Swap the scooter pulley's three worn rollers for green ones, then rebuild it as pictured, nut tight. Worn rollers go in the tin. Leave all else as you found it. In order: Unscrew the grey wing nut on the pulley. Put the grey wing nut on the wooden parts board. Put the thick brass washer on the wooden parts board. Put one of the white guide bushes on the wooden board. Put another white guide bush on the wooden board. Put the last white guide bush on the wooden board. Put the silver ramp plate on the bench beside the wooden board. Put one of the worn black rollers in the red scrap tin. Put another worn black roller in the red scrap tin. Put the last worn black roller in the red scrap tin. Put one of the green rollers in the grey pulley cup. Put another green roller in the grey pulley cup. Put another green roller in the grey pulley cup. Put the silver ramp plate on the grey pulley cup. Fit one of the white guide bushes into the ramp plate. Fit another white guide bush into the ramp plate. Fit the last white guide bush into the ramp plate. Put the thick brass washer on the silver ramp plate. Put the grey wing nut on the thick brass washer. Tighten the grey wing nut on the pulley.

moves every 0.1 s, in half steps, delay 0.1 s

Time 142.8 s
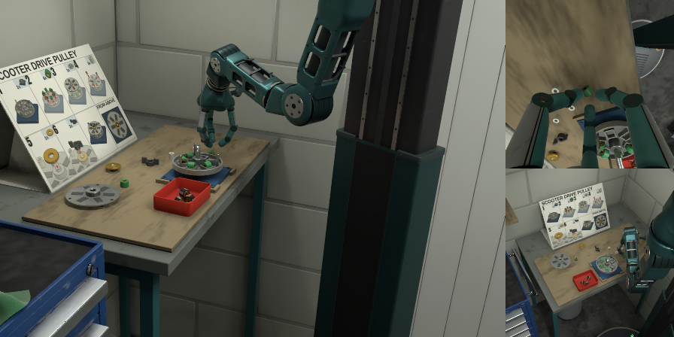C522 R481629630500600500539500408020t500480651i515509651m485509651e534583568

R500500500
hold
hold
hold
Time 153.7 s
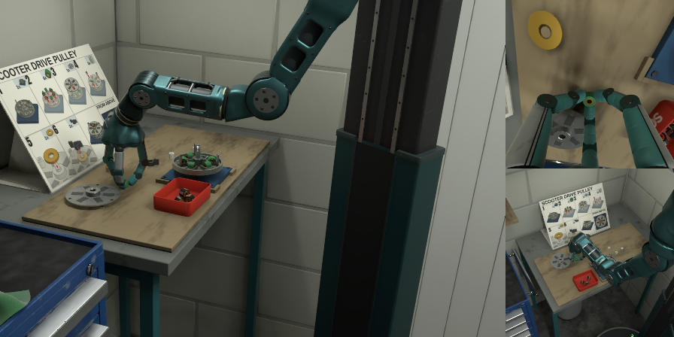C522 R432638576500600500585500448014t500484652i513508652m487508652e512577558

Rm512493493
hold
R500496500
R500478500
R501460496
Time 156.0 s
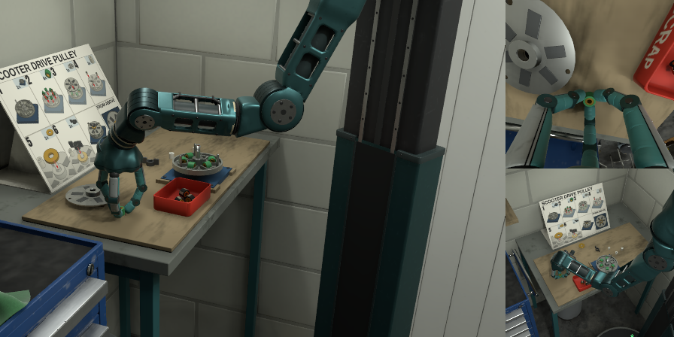C522 R437638539500600500585500448017t500483652i514508652m485508653e517579545

Rt500498499i502501499m498501499
Rt500497499i502501499m498501499
Rt500495500i505503500m495503500
Ri505503501
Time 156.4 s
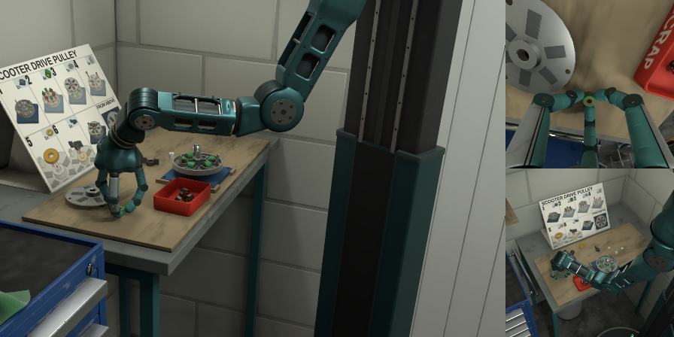C522 R437638539500600500585500448022t500480651i516509651m484510652e517579545

Rt500497501
Rm498501500
hold
Ri501501500
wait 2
R500484500
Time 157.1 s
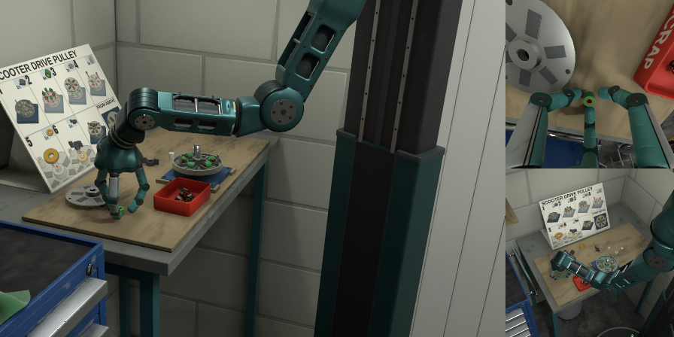C522 R437638539500600500585500448031t500476653i521512652m479512652e517579545

R502470499503500503500
R505474495513502516500
R511486490523504531500
R516494487532506545500
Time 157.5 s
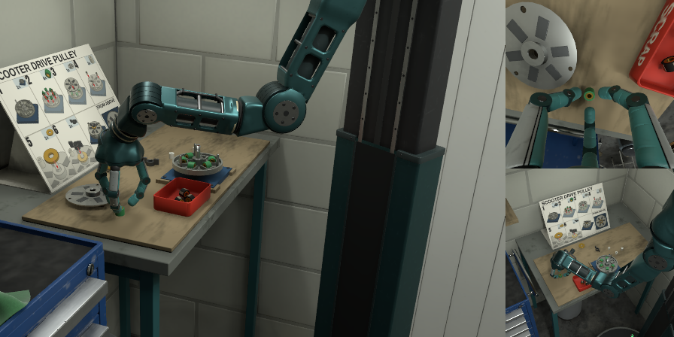C522 R438634539495600504585506447032t500476653i521512652m479512652e519580544

R518498486536508553500
R518500486538506553500
R516502487540506553500
R514504487538506553500
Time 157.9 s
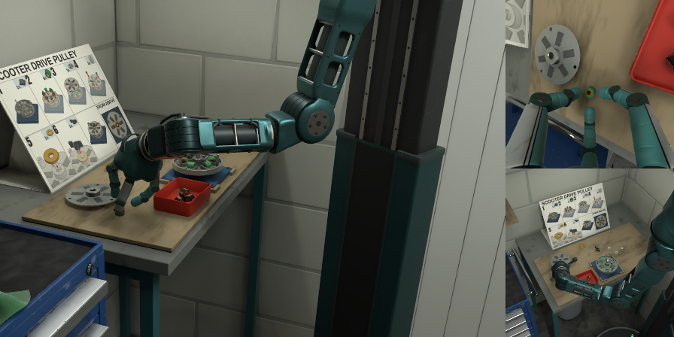C522 R440633537462588529572548450032t500476653i521512652m479512652e533584543

R514506487536506553500
R509504488530504543500
R506500491523502533500
R503498495510502517500
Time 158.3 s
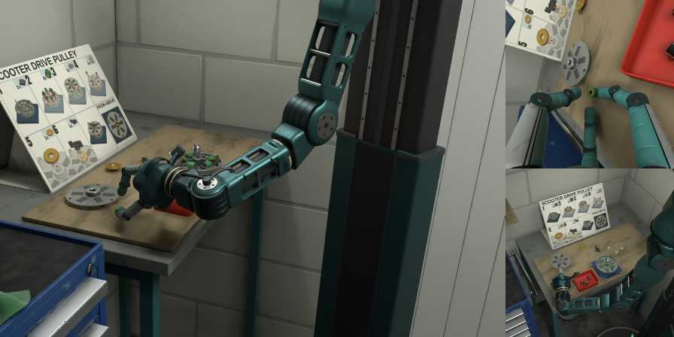C522 R443633535436557551546582465032t500476653i521512652m479512652e532583537

hold
R500500502
hold
hold
